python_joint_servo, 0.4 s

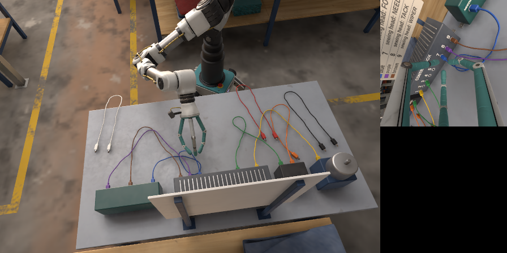R joints -45 42 88 115 -128 74 24, 291 -790 118, 46 -63 -63, -37 50 -78, 28, tips 0 -20 199, 18 10 199, -17 10 199. Torso joints 220. Base. Camera 505 -1121 1039, -27 40 -87, 88 47 -6
arm.servo_j([-0.780, 0.731, 1.540, 2.013, -2.233, 1.289, 0.412])
arm.gripper.move(0.028)
arm.move_thumb(0.000, -0.020, 0.199)
arm.move_index(0.018, 0.010, 0.199)
arm.move_middle(-0.017, 0.010, 0.199)
torso.move(0.220)
base.move(0.000, 0.000, 0.000)

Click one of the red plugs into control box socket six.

arm.servo_j([-0.770, 0.840, 1.452, 2.212, -2.279, 1.443, 0.655])
arm.move_index(0.017, 0.010, 0.200)
arm.move_middle(-0.018, 0.010, 0.199)
